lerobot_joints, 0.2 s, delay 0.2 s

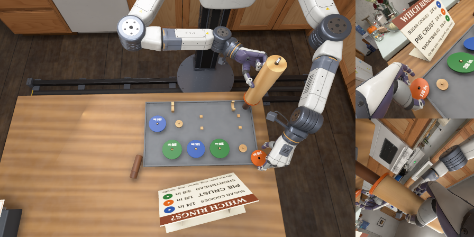R joints 80 32 -98 124 -20 -49 9, 545 58 211, 99 13 0, -13 99 1, 53, tips 15 13 124, 24 81 125, 6 81 125, -10 42 56, -22 42 51. L joints 83 14 -94 40 98 -43 6, 774 81 44, -6 -19 -98, -94 35 -1, 47, tips 14 -4 124, 15 -89 124, 6 -44 75, -10 -40 66, -22 -39 60. Torso joints 701. Base. Camera 920 -243 880, -35 1 -94, 3 100 0
{"right_j1.pos": 79.6, "right_j2.pos": 32.1, "right_j3.pos": -97.7, "right_j4.pos": 123.6, "right_j5.pos": -20.4, "right_j6.pos": -48.6, "right_j7.pos": 8.6, "right_grip.pos": 55, "right_thumb_x.pos": 15.1, "right_thumb_y.pos": 13.1, "right_thumb_z.pos": 124.4, "right_index_x.pos": 23.9, "right_index_y.pos": 80.7, "right_index_z.pos": 125.4, "right_middle_x.pos": 6.3, "right_middle_y.pos": 81.2, "right_middle_z.pos": 125.4, "right_ring_x.pos": -10.4, "right_ring_y.pos": 42.4, "right_ring_z.pos": 56.1, "right_little_x.pos": -21.9, "right_little_y.pos": 41.9, "right_little_z.pos": 51.0, "left_j1.pos": 83.3, "left_j2.pos": 14.3, "left_j3.pos": -94.5, "left_j4.pos": 40.4, "left_j5.pos": 98.4, "left_j6.pos": -42.9, "left_j7.pos": 5.8, "left_grip.pos": 49, "left_thumb_x.pos": 13.8, "left_thumb_y.pos": -4.2, "left_thumb_z.pos": 123.6, "left_index_x.pos": 15.3, "left_index_y.pos": -88.9, "left_index_z.pos": 124.0, "left_middle_x.pos": 6.0, "left_middle_y.pos": -43.8, "left_middle_z.pos": 74.6, "left_ring_x.pos": -10.2, "left_ring_y.pos": -39.9, "left_ring_z.pos": 65.7, "left_little_x.pos": -21.7, "left_little_y.pos": -39.1, "left_little_z.pos": 59.8, "t1.pos": 700.5, "forward.pos": 0.0, "left.pos": 0.0, "turn_left.pos": 0.0}

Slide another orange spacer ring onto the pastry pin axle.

{"right_j1.pos": 79.4, "right_j2.pos": 32.1, "right_j3.pos": -97.8, "right_j4.pos": 123.5, "right_j5.pos": -20.4, "right_j6.pos": -48.5, "right_j7.pos": 8.7, "right_grip.pos": 40, "right_thumb_x.pos": 20.9, "right_thumb_y.pos": 54.0, "right_thumb_z.pos": 112.4, "right_index_x.pos": 22.1, "right_index_y.pos": 58.6, "right_index_z.pos": 121.5, "right_middle_x.pos": 5.9, "right_middle_y.pos": 62.0, "right_middle_z.pos": 120.5, "right_ring_x.pos": -10.6, "right_ring_y.pos": 42.6, "right_ring_z.pos": 55.9, "right_little_x.pos": -21.2, "right_little_y.pos": 41.1, "right_little_z.pos": 51.7, "left_j1.pos": 81.0, "left_j2.pos": 13.3, "left_j3.pos": -93.7, "left_j4.pos": 38.2, "left_j5.pos": 98.1, "left_j6.pos": -41.4, "left_j7.pos": 4.1, "left_grip.pos": 49, "left_thumb_x.pos": 15.2, "left_thumb_y.pos": -4.5, "left_thumb_z.pos": 123.5, "left_index_x.pos": 15.4, "left_index_y.pos": -89.0, "left_index_z.pos": 124.0, "left_middle_x.pos": 6.0, "left_middle_y.pos": -43.7, "left_middle_z.pos": 74.5, "left_ring_x.pos": -10.1, "left_ring_y.pos": -39.7, "left_ring_z.pos": 65.9, "left_little_x.pos": -21.5, "left_little_y.pos": -39.1, "left_little_z.pos": 59.9, "t1.pos": 700.4, "forward.pos": 0.0, "left.pos": 0.3, "turn_left.pos": 0.0}
